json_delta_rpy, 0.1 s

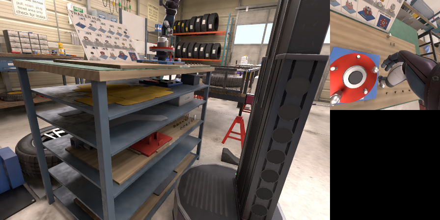R 434 -231 1021, -24 25 -94, 65 -68 -34, 22, tips 12 24 103, 20 59 105, 5 58 104, -8 34 53, -18 33 48. Base. Camera 131 707 891, 28 -91 -30, -95 -31 5

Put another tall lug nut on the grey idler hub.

{"arm": {"position": {"x": -5.4, "y": -2.9, "z": 0.5}, "rotation": {"roll": -0.9, "pitch": -1.2, "yaw": 4.1}, "grip": 0.35, "middle": {"middle_x": 1.0, "middle_y": 0.7, "middle_z": 0.3}}}
